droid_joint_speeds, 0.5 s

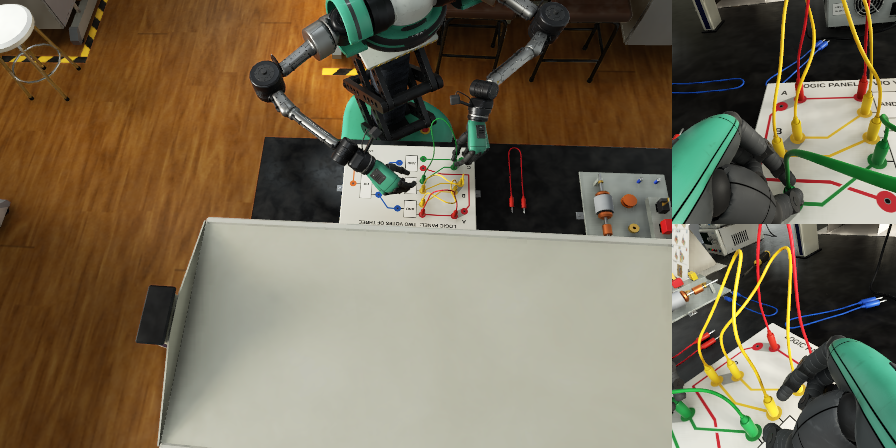R joints 80 81 -72 106 118 -34 22, 560 -245 110, 0 75 -66, 100 1 0, 12, tips 15 28 124, 15 66 125, 6 44 75, -10 40 66, -21 39 60. L joints 93 30 -84 103 52 -56 84, 561 -82 80, -3 -48 -88, -99 12 -3, 0, tips 17 -37 124, 16 -55 125, 7 -44 67, -10 -42 60, -21 -40 55. Torso joints 163. Base. Camera 1138 -640 1396, -39 10 -92, 42 90 -8

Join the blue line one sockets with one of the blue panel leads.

[0.00, 0.00, 0.00, 0.00, 0.00, 0.00, -0.01, 0.87, 0.000, 0.000, 0.000, 0.000, 0.000, 0.000, 0.000, 0.000, 0.000, 0.000, 0.000, 0.000, 0.000, 0.000, 0.000, 0.00, -0.01, 0.00, -0.01, 0.00, 0.00, 0.00, 0.87, -0.001, 0.016, 0.003, -0.001, -0.019, 0.003, 0.000, -0.001, 0.006, 0.000, 0.001, 0.007, 0.000, 0.002, 0.005, 0.001, 0.000, 0.000, 0.000]
